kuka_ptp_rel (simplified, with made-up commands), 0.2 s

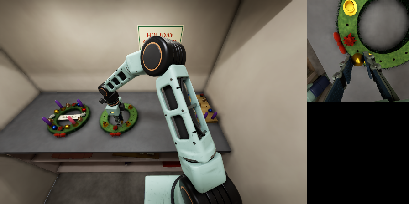R joints -19 45 31 95 -29 48 -24, 427 350 105, 0 0 -100, 100 -6 0, 30. Torso joints 389. Base. Camera 1 135 727, 70 0 -72, -1 -100 0

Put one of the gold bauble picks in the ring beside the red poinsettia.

PTP_REL {A1 -0.74, A2 1.76, A3 -1.06, A4 0.09, A5 -0.97, A6 -1.90, A7 0.71}
GRIP(23.8)
